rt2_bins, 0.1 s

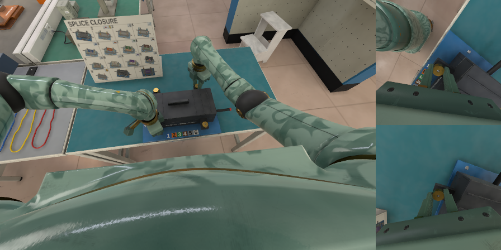R 560 -105 87, 1 1 -100, -84 -54 -1, 27. L 326 109 86, 0 -1 -100, 92 40 0, 25. Base. Camera 105 -6 614, 40 -4 -92, -10 -99 0

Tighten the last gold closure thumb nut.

0 128 128 128 128 128 122 255 128 128 128 128 129 121 255 128 128 128
